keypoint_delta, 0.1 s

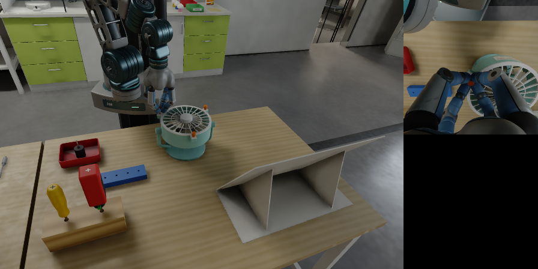R -115 489 751, 0 100 0, 91 0 -41, 7, tips 0 -13 156, 13 0 157, 0 14 157, -13 0 156. Base. Camera 654, 5 62 78, 100 -8 0

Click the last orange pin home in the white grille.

R500506500507500497493500503t500515491i476500485m500476485r523500485 B500500500
